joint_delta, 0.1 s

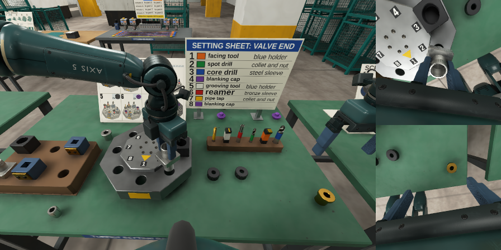R joints 121 82 -106 119 101 -101 37, 352 -370 225, 0 0 -100, 0 -100 0, 110. L joints 115 21 -111 105 -70 74 29, 403 45 174, -1 1 -100, -75 -66 0, 32. Torso joints 388. Base. Head -2 40. Camera 114 -2 506, 76 -2 -65, -3 -100 0

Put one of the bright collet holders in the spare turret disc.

R500501500501500500500500 L502501501500502503501468 B500500500
